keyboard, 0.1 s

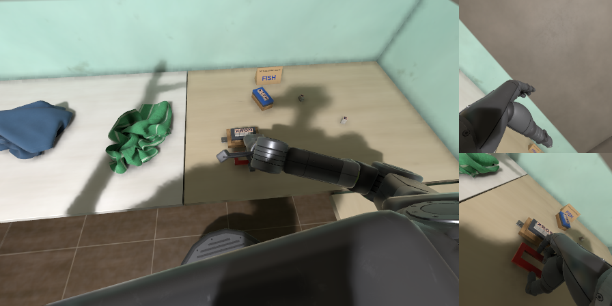R 69 550 312, 0 100 0, -6 0 100, 28, tips 15 17 111, 16 76 112, 6 44 64, -10 41 57, -22 41 52. L -357 104 246, 79 -8 61, 62 11 -78, 96, tips 15 12 123, 21 -106 124, 4 -106 125, -13 -107 122, -28 -104 102. Base. Head -14 57. Camera 1385, 1 86 52, 100 -1 0

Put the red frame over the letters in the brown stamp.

R> a1 r11 w6 x15 index 0 0 -1 middle 0 1 -1 ring -1 1 -2 little 0 1 -1
